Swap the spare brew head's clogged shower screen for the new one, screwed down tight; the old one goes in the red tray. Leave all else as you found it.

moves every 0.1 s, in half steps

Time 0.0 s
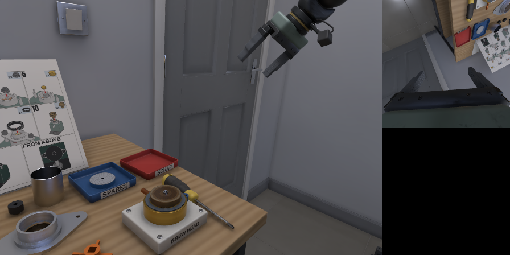C518 R543514422442577526427465441110e593464318

hold
hold
R497502497501498499500
R494504495503496497500
R490508491502494494500
R485510487504490493500
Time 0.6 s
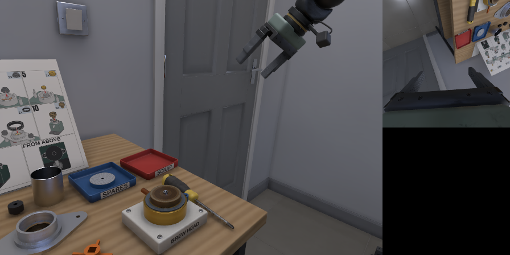C518 R542515421443578525429468437110e593464317

R481512483504486493500
R477516477505484491500
R476518473508482488500
R473520470509480487500e509500490
R471520469512478487500e512500492
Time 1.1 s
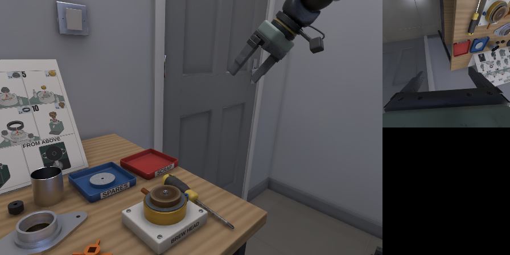C518 R535520414448582521438481424110e594464316

R470522465512474487500e511500491
R471524461513472485500e508500491
R469524459515470484500e509500492
R469524457515468484500e511500494
R469524454515464484500e512500495
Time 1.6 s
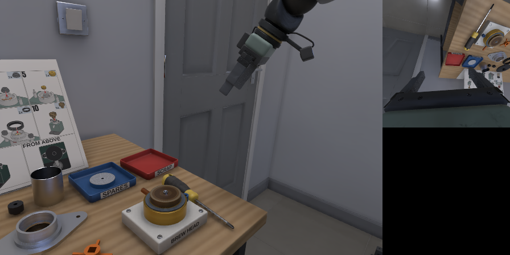C518 R526527402455587519462500408110e597464313

R467524452516462485500e514502496
R469524451519462485500e517502496
R470524449519462485500e517500499
R470524449518460486500e517500502
R472524451519458488500e517502505
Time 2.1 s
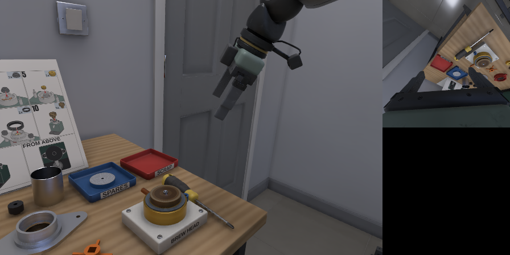C518 R517534388460590518501520402110e601464313

R473524449519456488500e519502506
R474522448519456488500e519502509
R476520449518458489500e518502510
R477520450518458492500e518502513
R479520452518458492500e516502515
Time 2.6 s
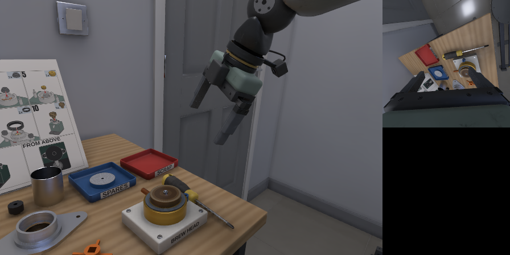C518 R511540374462590519543536417110e606464315

R479518452518460492500e514502515
R480518453517462493500e512502516
R482516454515462495500e511502518
R485516457512464495500e508502518
R485514460511468496500e507502517
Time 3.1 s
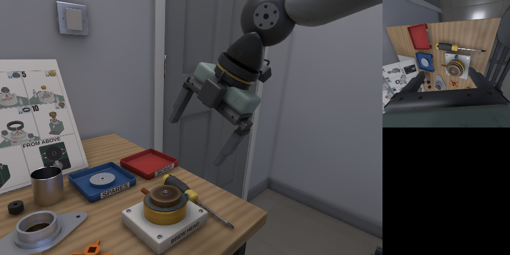C518 R505545361460590518571543444110e610465320

R486514464511470496500e507502517
R489512467510472498500e505502515
R490510469510476498500e504502514
R493510472508480499500e502502513
R493508478506484500500e502500510
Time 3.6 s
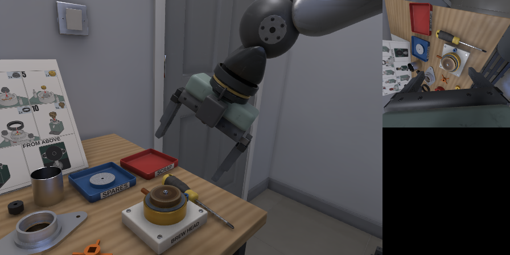C518 R503548353457589517582546467110e611466324

R495504485504486498500e501500508
R496504489504490498500e502502507
R498502493e502500504
R500500497500498500500e501500501
hold
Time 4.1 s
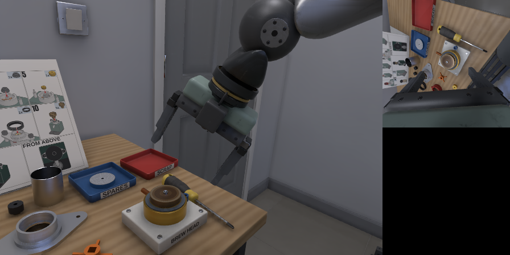C518 R502548350457589516585546473110e611466325

hold
hold
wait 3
R495510503491524495460
R489518506481550488460
R483524507478566483460
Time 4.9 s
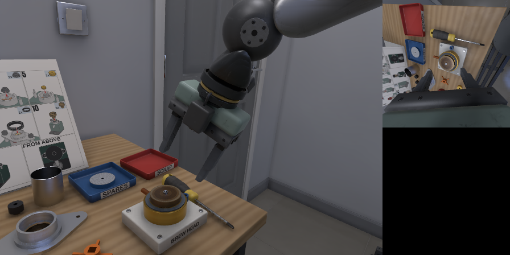C518 R500551351467593517577537448069e605465323

R484526509475574483460
R482526508473578482464
R483526507473578482500
R482526505473574482500
R483526504475568483500
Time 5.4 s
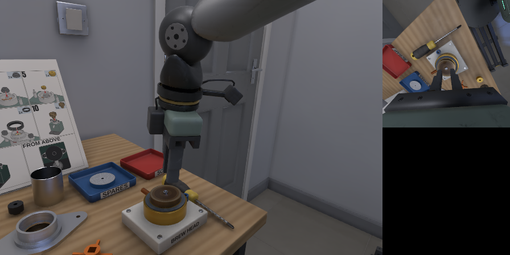C518 R495558353495600506523508403020e579465318

R487530502484550488500
R493530502490530494500
R497518500494514498500
hold
hold
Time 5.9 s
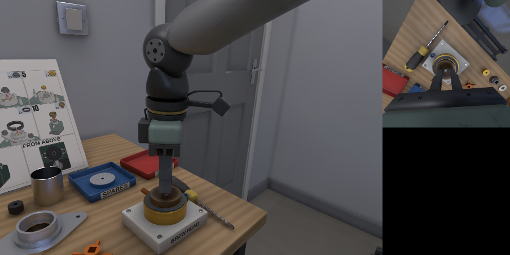C518 R494563353500600500503500400020e568467318

hold
hold
R501500501500500500496
R501504501
R501506501
R501508501
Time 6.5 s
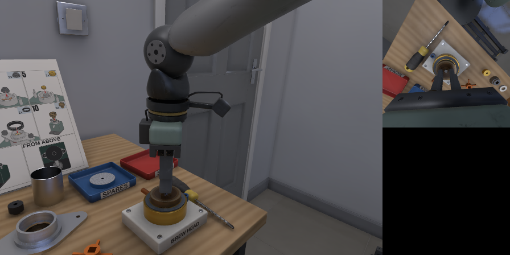C518 R494564354500600500503500400016e568467318

R501508501
R500506500
R500504500
R500504500
R500506500
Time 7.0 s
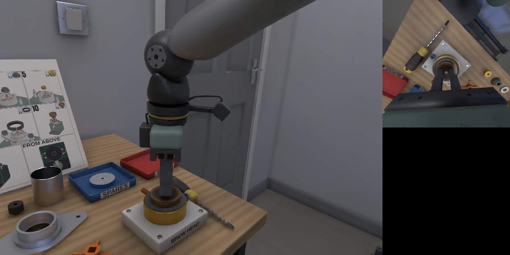C518 R494565354500600500503500400016e568468318

R500508500e493502493
R500508500
R499506499
R500500500
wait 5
R499500499
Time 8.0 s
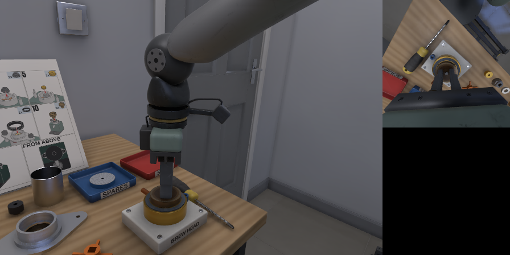C518 R494566354500600500503500400016e567468317

R499498499500500500484
hold
hold
hold
R500498500500492500500
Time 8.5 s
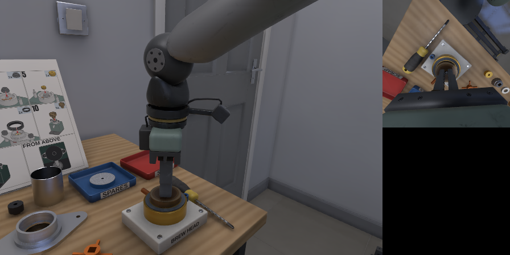C518 R494566354500600500504500400008e567468317

R500498500500450500500
R500498500500406500500
R500498500500388500500
R500498500500384500500
R500498500500384500500
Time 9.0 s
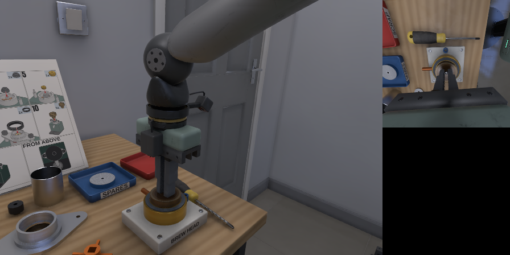C518 R494566354500600500582500443008e567468319

R500498500500384500500
R500498500500384500500
R500498500500386500500
R500498500500384500500
R500498500500384500500
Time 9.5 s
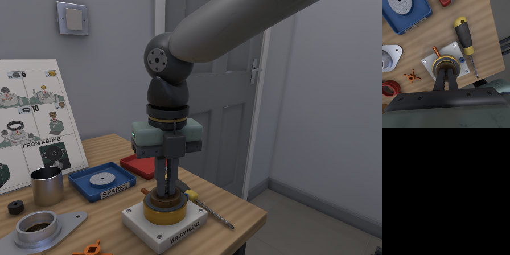C518 R494566354500600500587500549008e569467321

R501498499500384500500
R501498499500384500500
R501498499501384499500
R500498500501384499500
R500498500499384499500
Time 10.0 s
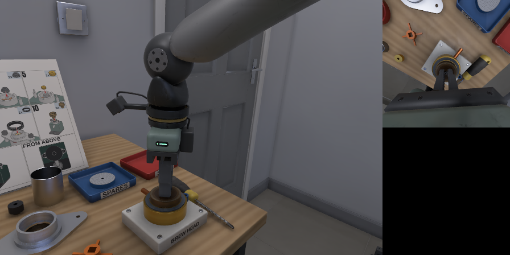C518 R494566354500600500493500600008e569467323

R500498500499384499500
R500498500500384500500
R500498500501384501500
R500498500500384500500
R500498500500384500500
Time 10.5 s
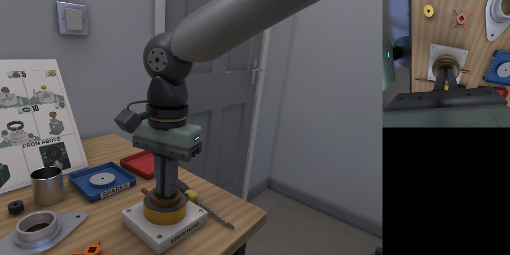C518 R494566354500600500407501537008e570467325

R500498500500384500500e501500499
R500498500500386500500
R500498500500386500500
R500498500499392501500
R500498500499434501500
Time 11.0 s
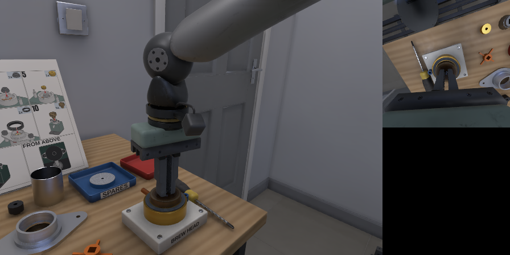C518 R494566354500600500421500439008e570467326

R500500500500478500510
R500500500500496500508
hold
hold
R500500500500508500500
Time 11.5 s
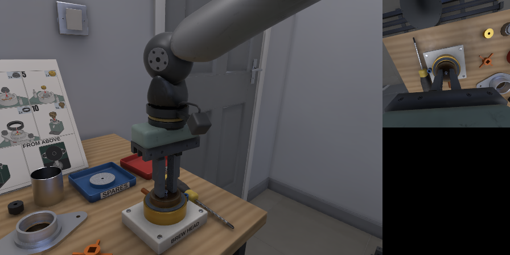C518 R494566354500600500423500436016e570467326

R500500500500550500500
R500500500500594500500
R500500500500612500500
R500500500500616500500
R500500500501616499500
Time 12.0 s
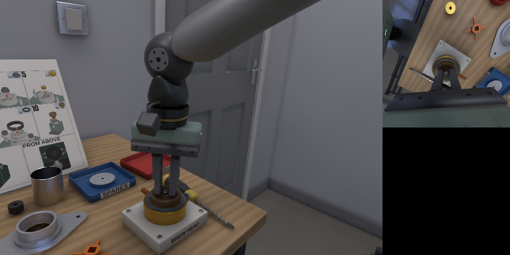C518 R494566354500600500403500524016e570467325

R500500500501616499500
R500500500500616500500
R500500500500616500500
R500500500500616500500
R500500500500616500500
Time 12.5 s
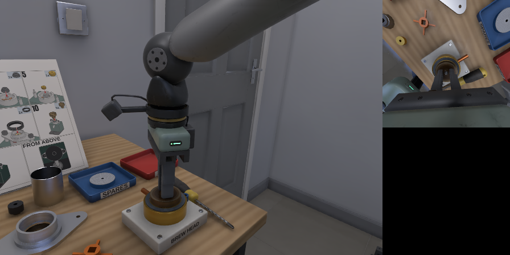C518 R494566354500600500479500598016e569467323

R501500501500616500500
R500500500500616500500
R500500500500616500500e495500488
R500500500500616500500
R499500499500614500500
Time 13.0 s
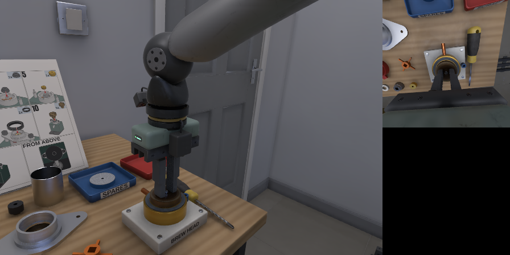C518 R494566354500600500579500561016e568467321

R500500500500614500500
R500500500500616500500
R500500500500616500500
R500500500500616500500
R500500500500616500500
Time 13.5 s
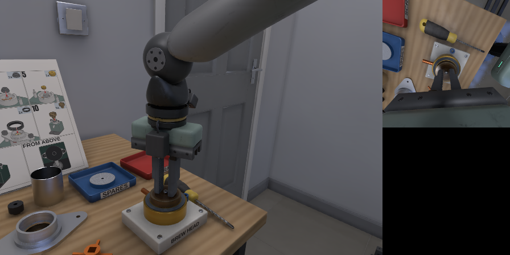C518 R494566354500600500590500456016e568468320

R500500500500616500500
R500500500500616500500
R500500500500616500500
R500500500500608500500
R500500500500566500500
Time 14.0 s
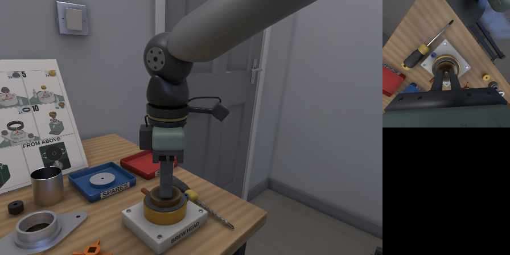C518 R494566354500600499507499400016e567468318

hold
hold
hold
R500500500501500499484
hold
hold
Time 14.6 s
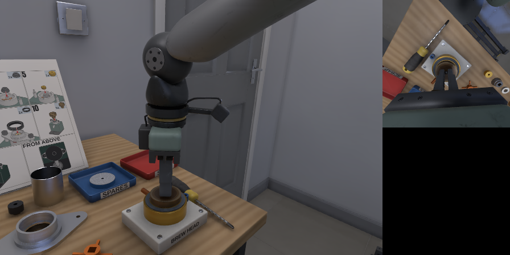C518 R494566354501600500503500400008e567468318

hold
R500500500499474501500
R500500500499426501500
R500500500500394500500
R500500500500386500500
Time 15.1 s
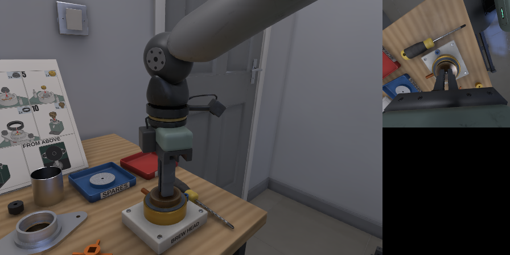C518 R494566354500600500550500413008e567468319

R500500500500384500500
R500500500500384500500
R500500500500384500500
R500500500500384500500e500500500
R500500500500384500500
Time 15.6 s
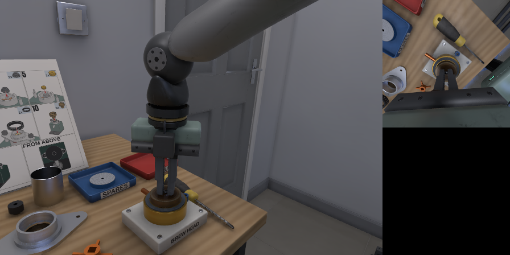C518 R494566354500600500600500496008e568467320

R500500500500384500500
R500500500500384500500
R500500500500384500500
R500500500500384500500
R500500500500384500500
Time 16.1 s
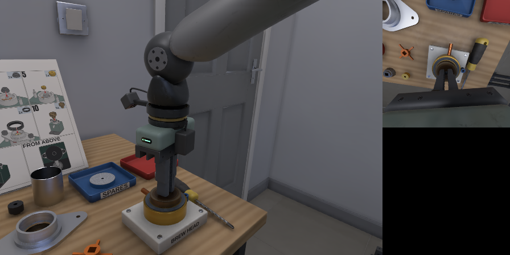C518 R494566354500600500537500593008e569467322

R500500500500384500500
R500500500501384499500
R500500500500384500500
R500500500500384500500
R500500500500384500500
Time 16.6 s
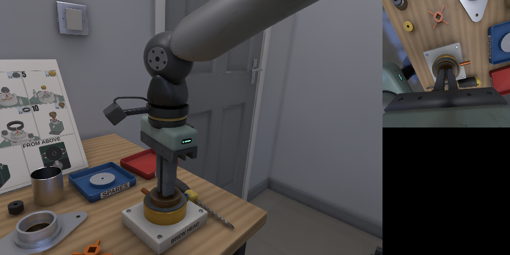C518 R494566354500600500433500574008e570467324

R500500500500384500500
R500500500500386500500
R500500500500386500500
R500500500500384500500
R500500500500384500500
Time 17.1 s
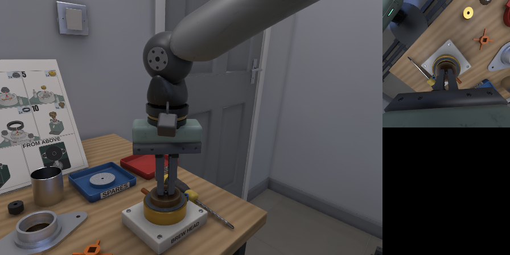C518 R494566354500600500404500472008e570467326

R500500500500410500500
R500500500500458500500
R500500500500490500510
R500500500500500500508
hold
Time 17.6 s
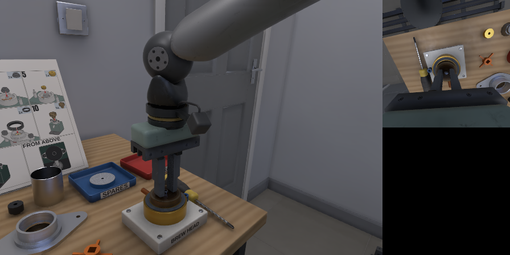C518 R494566354500600500423501436016e571467326

hold
R500500500499526501500
R500500500499574501500
R500500500500606500500e495500488
R500500500501614499500
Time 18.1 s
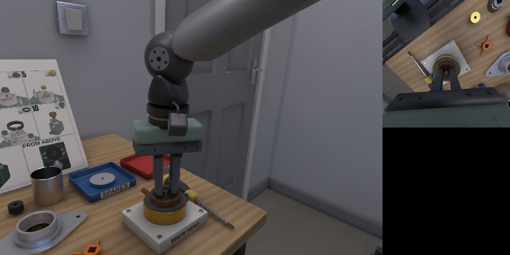C518 R494566354500600500402500480016e570467325

R499500499500616500500
R501500501500616500500
R500500500500616500500
R500500500500616500500
R500500500500616500500
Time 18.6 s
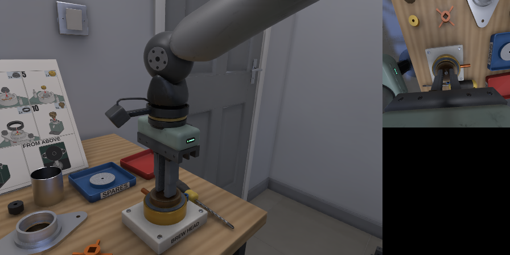C518 R494566354500600500439500579016e570467323

R500500500500616500500
R500500500500616500500
R500500500500616500500
R500500500500616500500
R500500500500616500500
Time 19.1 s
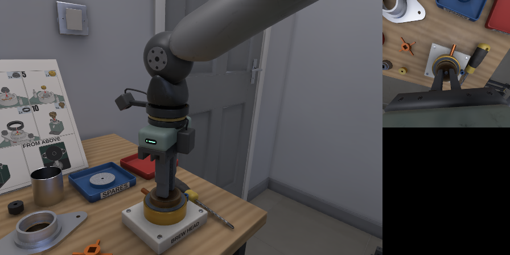C518 R494566354500600500545500589016e569467322

R500500500500616500500
R500500500500616500500
R500500500500616500500
R500500500500616500500
R500500500500614500500
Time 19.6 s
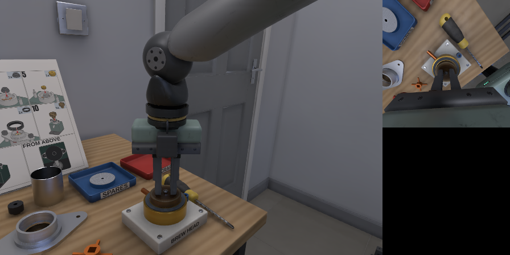C518 R494566354501600500600499498016e568468321

R500500500500614500500e496500486
R500500500501616501500
R500500497501616501500
R500500500500616500500
R500500500500616500500
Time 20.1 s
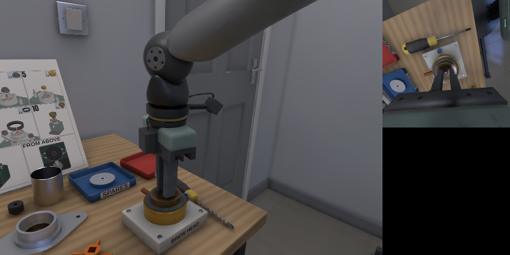C518 R494566354500600500543500410016e567468318

R500500500500590500500
R500500500500542500500
hold
hold
R500500500500500500484
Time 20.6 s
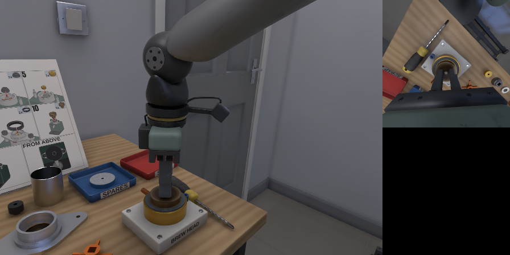C518 R494566354500600500503500400016e567468317

hold
hold
hold
R500500500500490500500
R500500500500450500500
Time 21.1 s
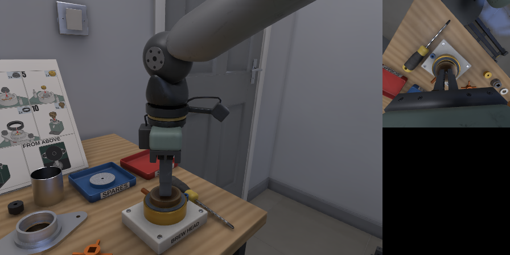C518 R494566354500600500511500401008e567468317

R500500500500406500500
R500500500500388500500
R500500500500386500500
R500500500500384500500
R500500500500384500500
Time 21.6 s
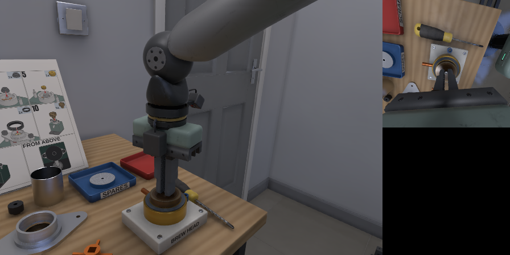C518 R494566354500600500593500463008e568468319

R500500500500384500500
R500500500500384500500
R500500500499384499500
R500500500499384499500
R500500500500384500500
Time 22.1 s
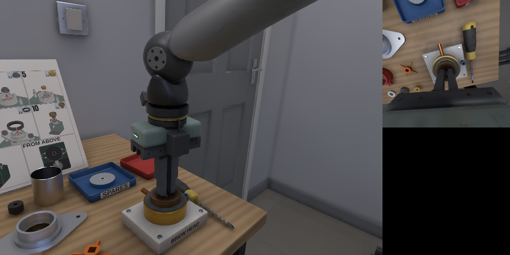C518 R494566354500600500574500567008e569467322

R500500500500384500500
R500500500500384500500
R500500500500384500500
R500500500500384500500
R500500500500384500500
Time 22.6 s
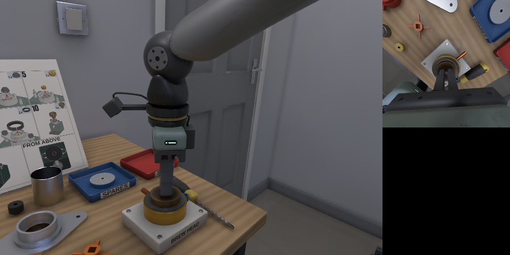C518 R494566354500600500471500596008e570467323

R500500500500384500500e500500497
R500500500500384500500
R500500500500384500500
R500500500500386500500
R500500500500386500500
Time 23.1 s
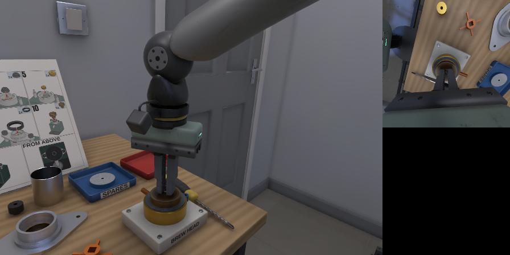C518 R494566354500600500401500516008e570467324

R500500500500384500500
R500500500500384500500
R501500499500392500500
R501500499500432500500
R501500499500478500510
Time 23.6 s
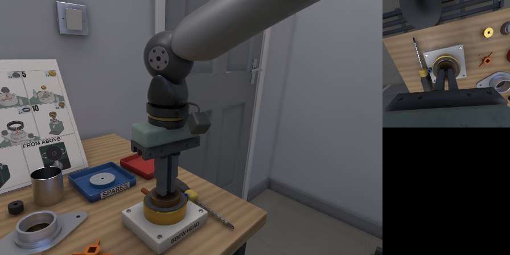C518 R494566354500600500423500436010e571467325

R501500499499498499508
R500500500500508500500
R499500501500550500500
R500500500500594500500
R500500500500614500500
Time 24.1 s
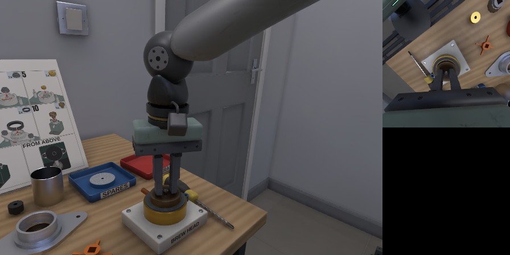C518 R494566354500600500402500479016e570467325

R500500500500616500500
R500500500500616500500
R500500500500616500500
R500500500500616500500
R500500500500616500500
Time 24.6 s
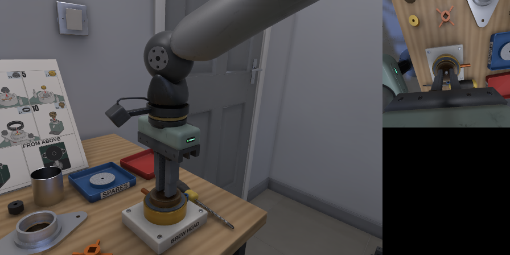C518 R494566354500600500439500579016e570467324

R500500500500616500500
R500500500500616500500
R500500500500616500500
R500500500500614500500
R500500500500614500500e495500488
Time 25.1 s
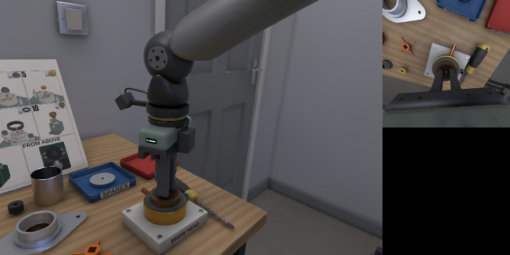C518 R494566354500600500544500590016e569467323

R500500500500616500500
R500500500500616500500
R501500501500616500500
R500500500500616500500
R499500499500616500500
